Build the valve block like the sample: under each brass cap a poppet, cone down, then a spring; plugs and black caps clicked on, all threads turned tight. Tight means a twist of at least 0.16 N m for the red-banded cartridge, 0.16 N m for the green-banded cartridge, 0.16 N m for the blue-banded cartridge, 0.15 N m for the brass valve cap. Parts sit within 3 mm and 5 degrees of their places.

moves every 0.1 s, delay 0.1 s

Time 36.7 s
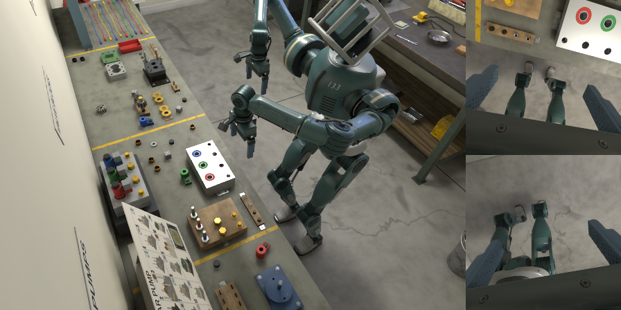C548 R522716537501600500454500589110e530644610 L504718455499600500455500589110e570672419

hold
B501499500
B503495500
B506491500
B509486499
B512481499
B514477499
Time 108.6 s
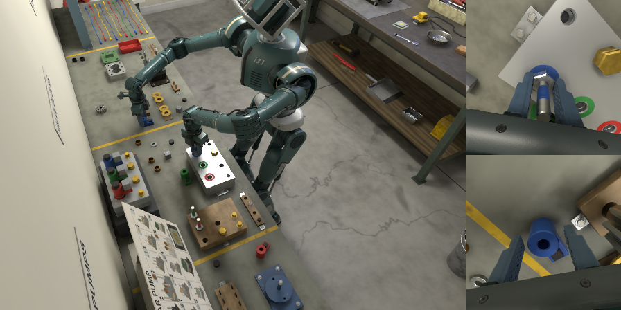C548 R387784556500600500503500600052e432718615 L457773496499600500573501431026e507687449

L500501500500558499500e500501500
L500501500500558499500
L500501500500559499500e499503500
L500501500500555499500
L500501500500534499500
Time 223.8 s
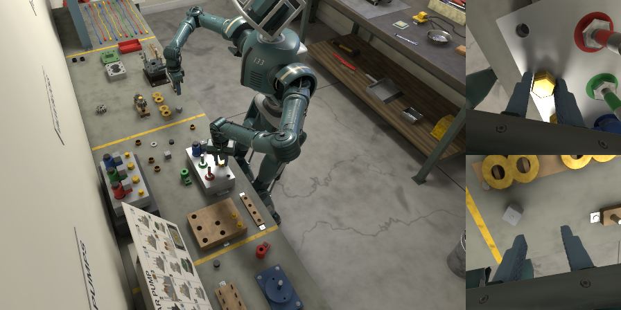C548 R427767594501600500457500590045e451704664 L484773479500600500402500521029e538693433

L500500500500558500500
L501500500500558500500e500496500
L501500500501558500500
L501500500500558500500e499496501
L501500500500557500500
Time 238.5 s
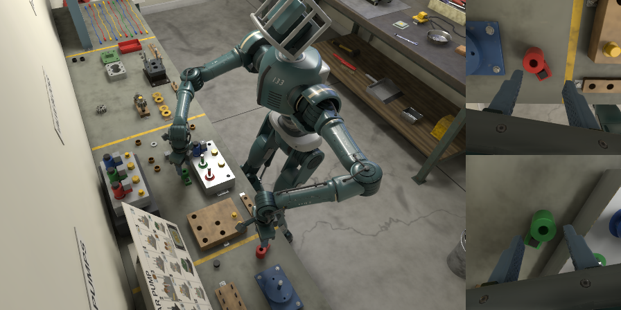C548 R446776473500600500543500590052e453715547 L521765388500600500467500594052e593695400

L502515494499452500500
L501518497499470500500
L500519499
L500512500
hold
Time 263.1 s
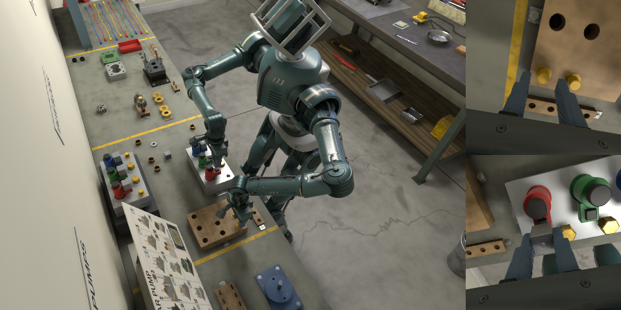C548 R481758467501600499456501590025e457707538 L502773410500600500456500590032e572693398

R500509500 L500515500
R500510500 L500507500
R500510500
R500509500
R500509500
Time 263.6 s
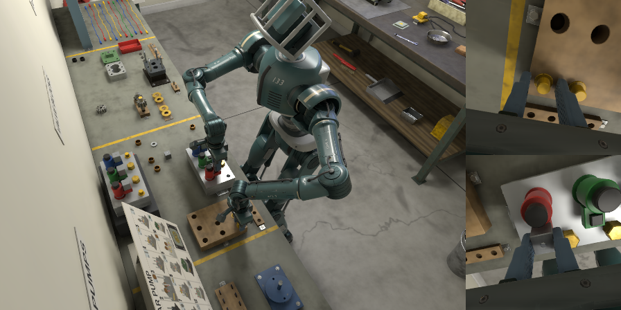C548 R481763467501600500456500590025e457709538 L502779410500600500456500590032e570695398

R500512500
R500515500
R500517500
R500515500
hold
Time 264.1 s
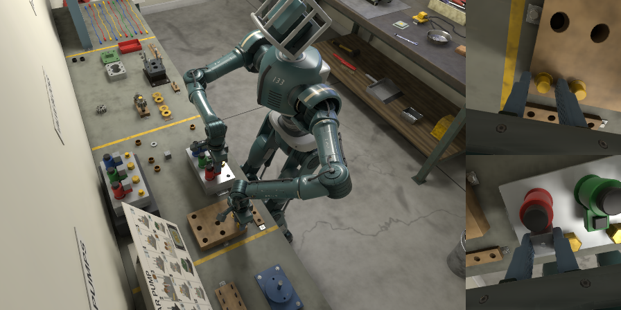C548 R481765467500600499456501590025e457710538 L502779410500600500456500590032e570695398

R499510500
R499502500
R500499500
hold
R500500500
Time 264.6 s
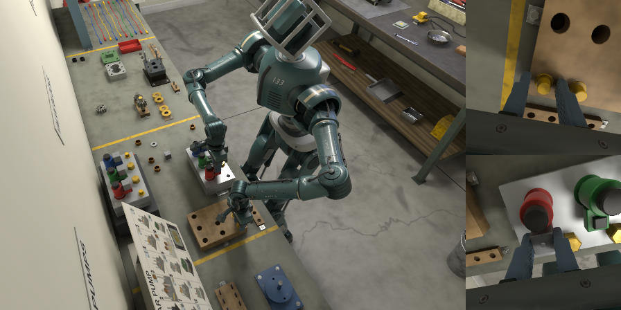C548 R481765467501600500456500590025e457710538 L502779410500600500456500590032e570695398

hold
hold
R500500500500500500517 L500501500500500500467
hold
hold
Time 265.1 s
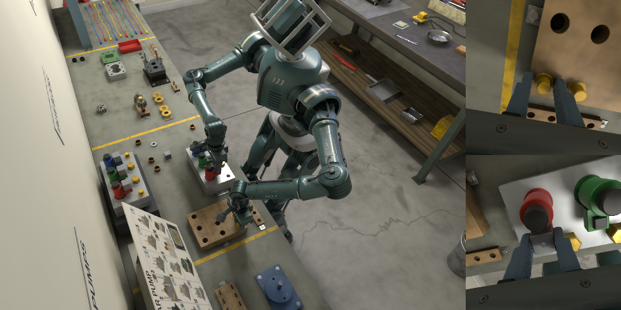C548 R481765467501600500456501590032e457710538 L502779410500600500456500590024e570695398

hold
hold
hold
R500498500
R500486500
R497473502 L500498500
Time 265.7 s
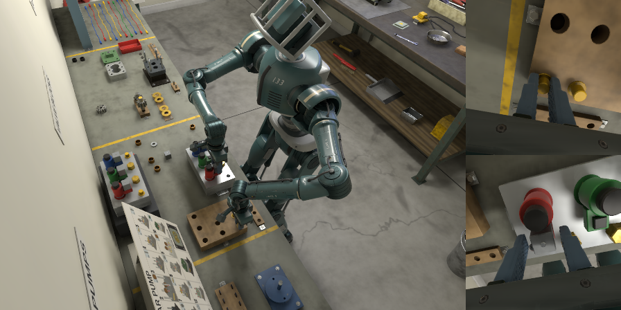C548 R481765467501600500456501590042e457710538 L502779410500600500456500590014e570695398

R484472510 L500491500
R469479519 L499482503
R459490526 L496475521
R454501529 L492472541e489486501
R453508530 L489478554
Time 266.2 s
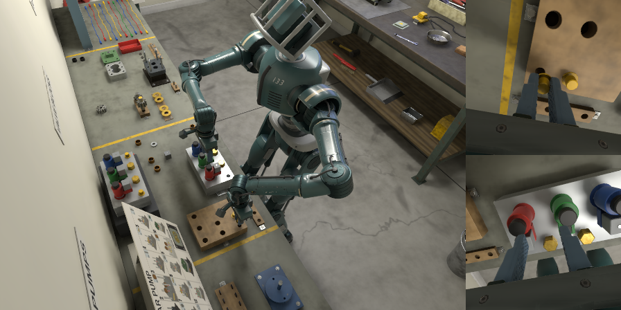C548 R469754474501600500456501590042e452704547 L501772413500600500456500590014e571693398

R454512529 L488486559500500500500
R455515528 L488492561
R455517528 L488495561e453492512
R456520528 L488500561500500501500
R457523527 L489506557
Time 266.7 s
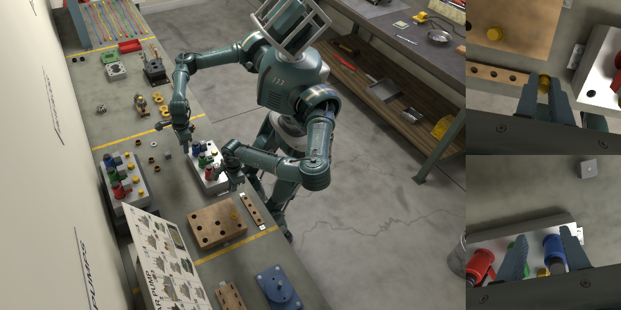C548 R444760490501600500456501590042e446706565 L495764445500600500456500590014e552687401

R461528524 L492514542
R466531521501499501500 L495518525
R477529514 L498513510
R489523507
R496513502
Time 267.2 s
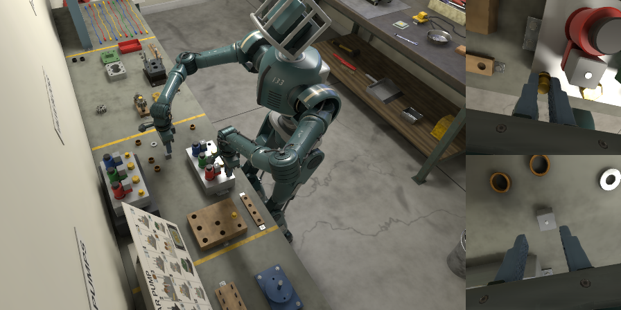C548 R425775502500600501456500590042e446712573 L491770465499600500456500590014e534690408

hold
hold
hold
hold
R501505500 L500502501499499500500
R501511500 L500504501
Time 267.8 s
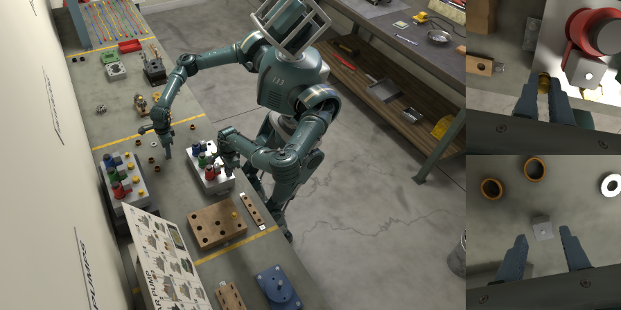C548 R424779502500600500456500590042e447713573 L491770465499600500456500590014e535690408

R500518500 L500506501
R500522500 L500506500
R500515500 L500508500
L500509500e496502503
R500500500 L500510500
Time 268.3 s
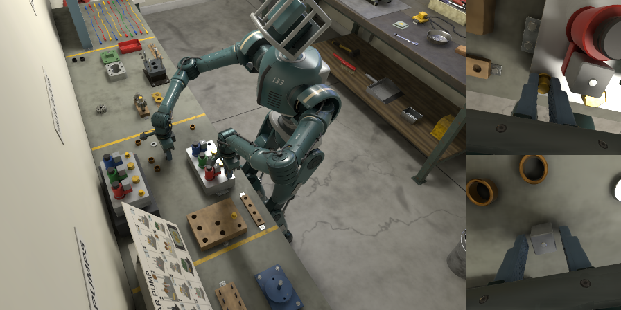C548 R424787502500600500456499590042e448717572 L491774465499600499455500589014e533692408

L500513499
L500514499
L500512499
L500505499
L500498500
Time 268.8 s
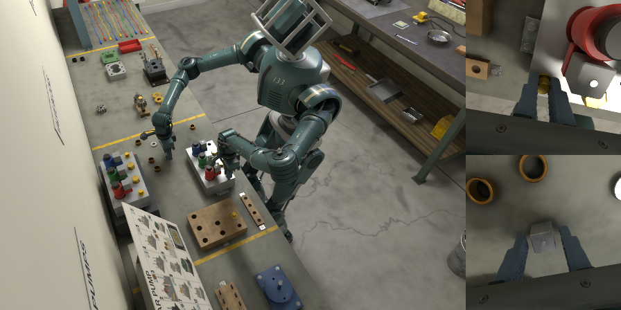C548 R424787503500600500456500590042e448717572 L491774465498600499455500589014e533691409

L500496500
hold
hold
hold
R500500500500500500460 L500496500499501500516
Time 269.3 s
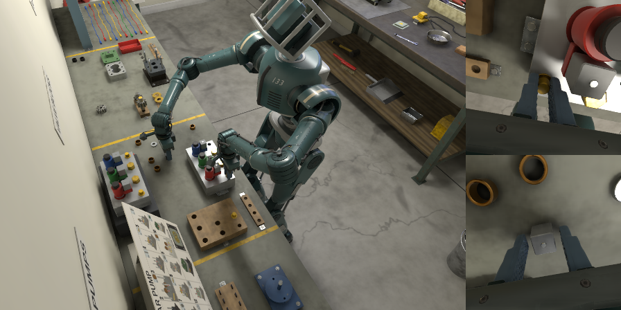C548 R424787502500600500456500590042e448717572 L491774465498600499455500589014e533692409

R500500500500500500460
R500501500500500500463 L501498500500500499500
R500501500
hold
hold
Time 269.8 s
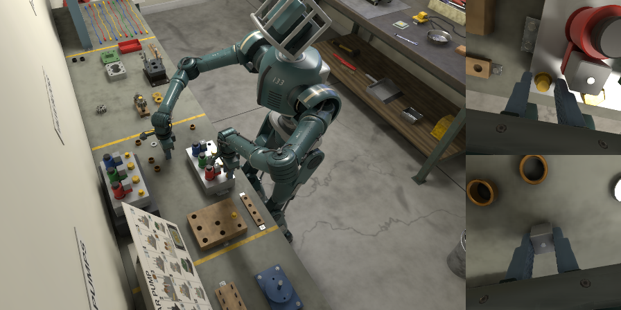C548 R424787502500600500456500590025e448717572 L491773465499600499456500590030e533691409

R500498500 L500498500
R500485500 L500484500
R500467500 L500470497
R500451500 L503472482
R503445499 L505482464e534489485
R515452493500500499500 L506493453501500499500
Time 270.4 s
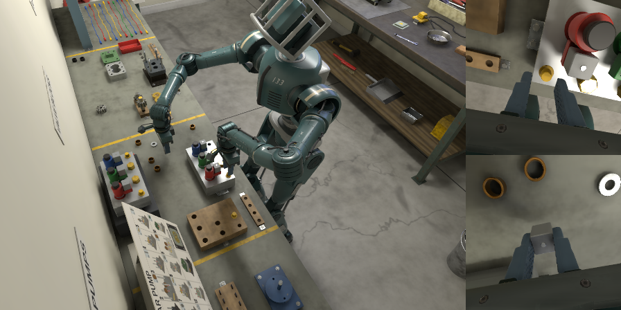C548 R424774503500600500456500590025e446711573 L492763462499600499456501590030e538686407

R530464488 L507501450
R540473484 L507507449
R545479483500500500500 L507510449
R548484481 L506513452e526508494
R549487481 L506516456e521507496
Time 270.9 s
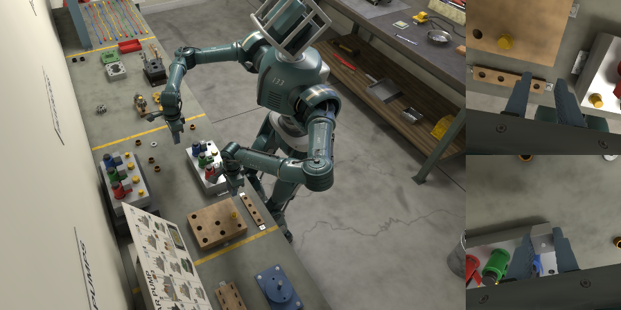C548 R440754496500600500456500590025e445703571 L495764435500600500456500590030e559689399

R549489480 L504518468500500500500e512506498
R549493481 L503516481
R546502482499500499500 L501509492
R540511484
R524518491 L500500500
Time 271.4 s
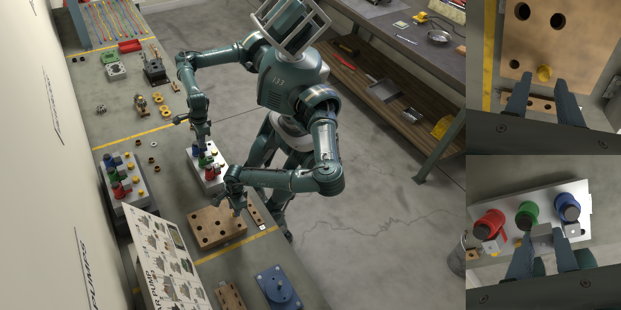C548 R467750486500600500456501590025e448702558 L497772420500600500456500590030e565692398

R507520497
R500514500
R499505500
hold
hold
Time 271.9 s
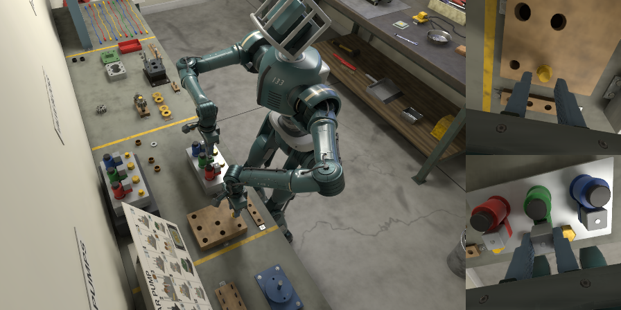C548 R473757483501600499456501590025e449706555 L497772420500600499456500590030e565692398

hold
hold
R499500501
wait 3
R501502499500501500500 L499506500501500500500
R502504498 L499512501
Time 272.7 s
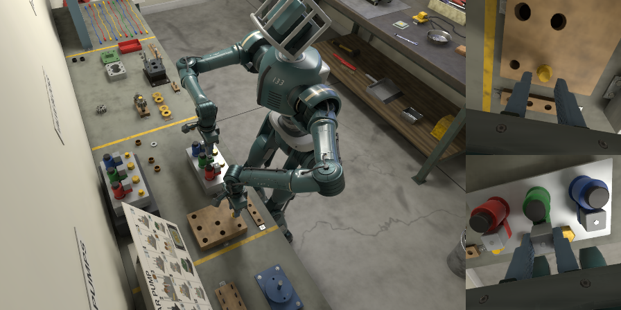C548 R473757484501600499456501590025e449706555 L497772420500600499456500590030e565692398

R501506498501501500500 L499516501
R500508499 L500517500
R500510500 L500512500
R500510500 L500504500
R500509500
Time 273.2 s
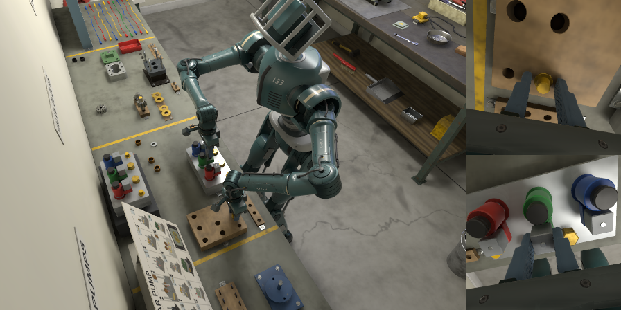C548 R473761483501600500457500590025e449708554 L497779420500600500456500590030e563694398

R500509500
R500510500
R500513500
R500516500500500500500
R500517500
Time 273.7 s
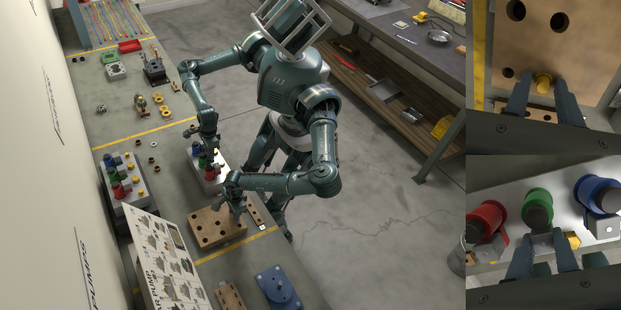C548 R473764483501600500457501590025e450709554 L497779420500600500456500590030e563694398

R500514500
R499513500
R499506500 L499501499
R499499500
R500498500
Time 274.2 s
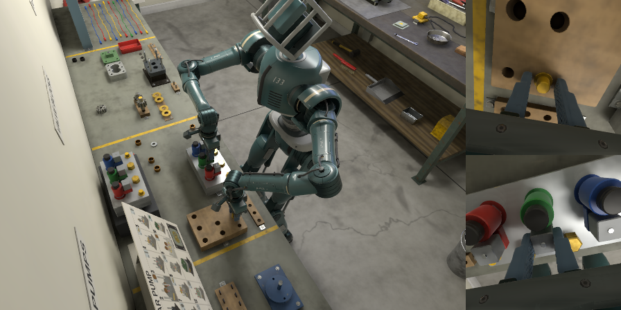C548 R473765483500600499457501590025e450710554 L497779420500600500456500590030e563695398

R500499500
hold
hold
hold
R500500500500500500520 L500500500500500499470
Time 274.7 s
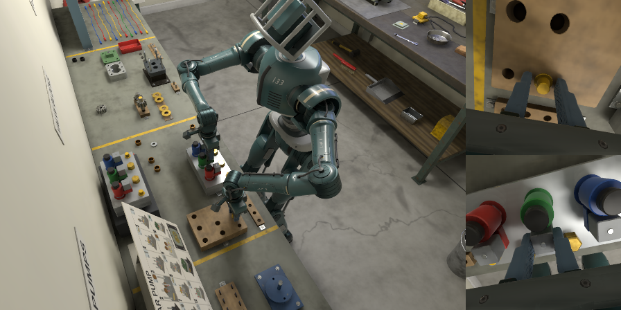C548 R473765483501600500457501590025e450710554 L497779420500600500456500590030e563694398

hold
hold
hold
hold
hold
R500492500 L500492500
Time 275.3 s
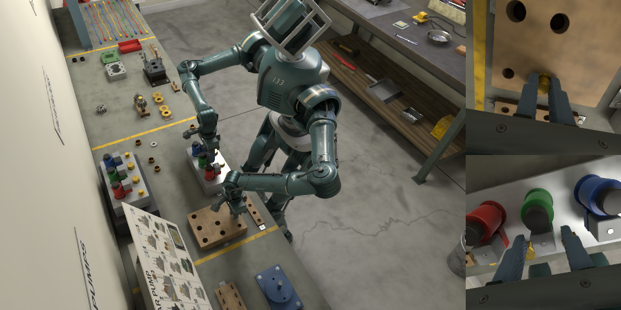C548 R473765483501600500457501590045e450710554 L497779420501600500456500590014e563694398

R500478500 L500476500
R496474512 L497465509e504487500
R488481532 L492463525e492484502
R481492548 L487467540500500500500e478485505
R479500555500500500500 L484474549e468486508
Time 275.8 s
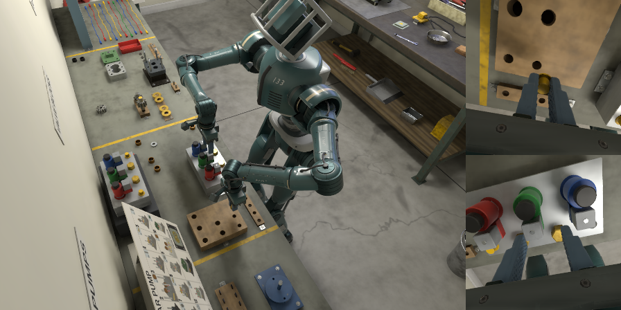C548 R471756489501600500457500590045e447705561 L496766425500600500456500590014e563690399

R480505556 L483480553500500500500e462486511
R480508556 L483485554e458487515
R479510556 L483487555e456489519
R479510556 L483489556e455491523
R479511556 L483491556500500501500e455492527
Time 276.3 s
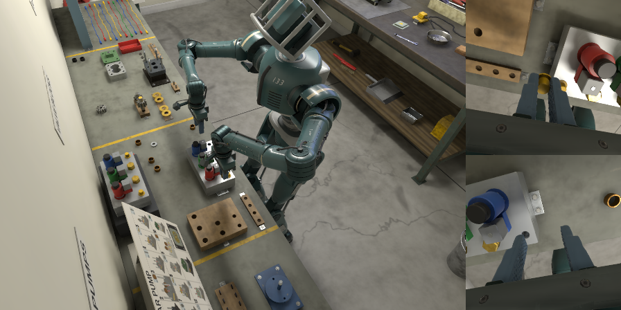C548 R460758520501600499457501590045e447706594 L487755453500600500456500590014e542682406

R479511556 L483494556e456493531
R480511555 L483497556e457494536
R480512554501500500500 L483499556500500500500e458499540
R482511547 L482503555e461503542
R486508536 L483509555e465507543
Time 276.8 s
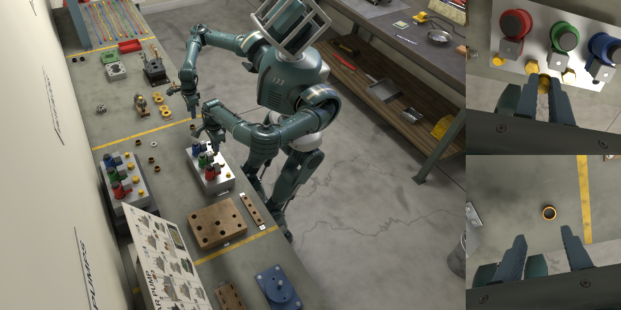C548 R449765550501600500457501590045e460704624 L477752485500600499456500590014e517679424

R492505523 L485519550500500501500e469512543
R497502510 L487531542e475518538
L491536529
L496533513
L499523502
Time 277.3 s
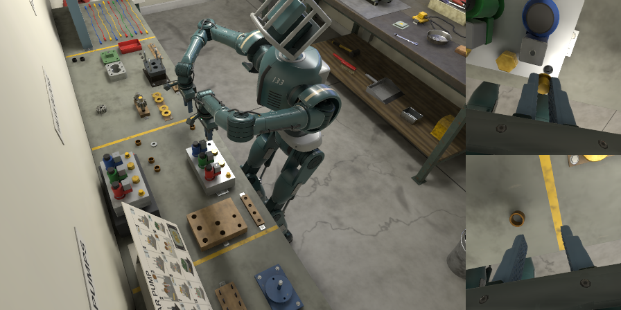C548 R444767561501600500457500590045e467703632 L470764510500600499455501589014e502686445

L500511499
hold
hold
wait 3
R500500499 L500500499
hold
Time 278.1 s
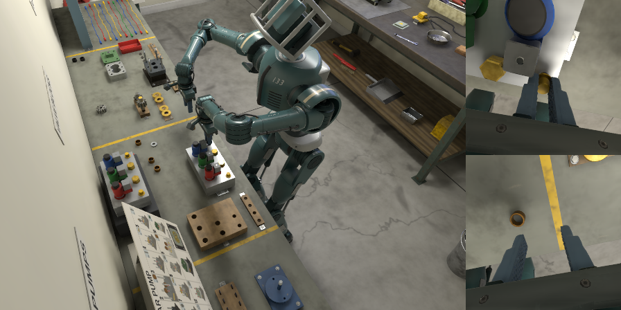C548 R445767561500600500457500590045e466703632 L470770510499600500455500590014e501690446

R500500500
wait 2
L500502501
L500504502500500501500
L500506501
L501506500
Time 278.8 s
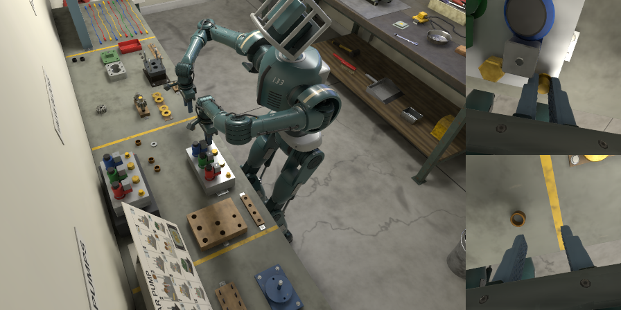C548 R445767560500600500457500590045e466703631 L470771510499600500455500590014e501691447

L501508500
L500510500
L499511500
L499512500
L499513500
